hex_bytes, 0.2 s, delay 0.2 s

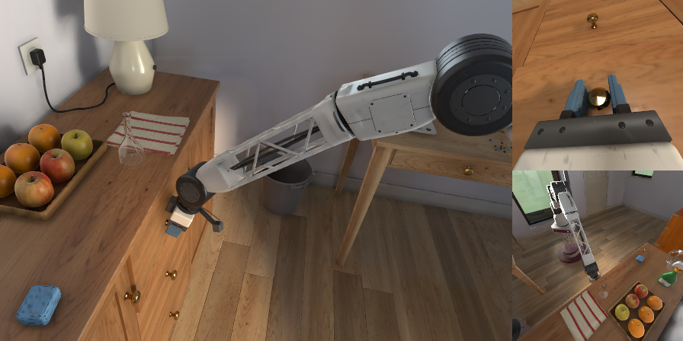R -150 794 723, -37 93 5, -15 0 -99, 34. Camera 874, 6 62 78, 100 -10 0

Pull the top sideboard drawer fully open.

9E37F773E800800800FF8
